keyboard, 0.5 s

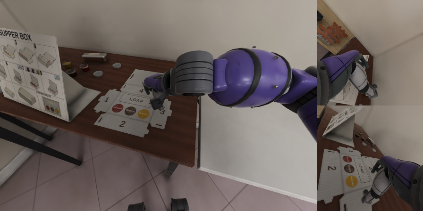R -22 293 274, -9 99 13, -55 -16 82, 38, tips 16 9 118, 16 81 114, 6 43 74, -10 40 66. L -385 -57 275, 6 11 99, 96 -29 -2, 36, tips 16 -9 118, 16 -76 109, 6 -44 75, -10 -40 66. Base. Head -5 50. Camera 1175, 0 77 64, 100 0 0

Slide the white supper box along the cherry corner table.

R> a5 f11 s2 k1 x16 thumb 1 6 -4 index 1 -7 1 middle 0 1 0 L> x14 thumb 1 -5 -3 index 1 4 1 middle 0 0 -1 ring 0 0 -1
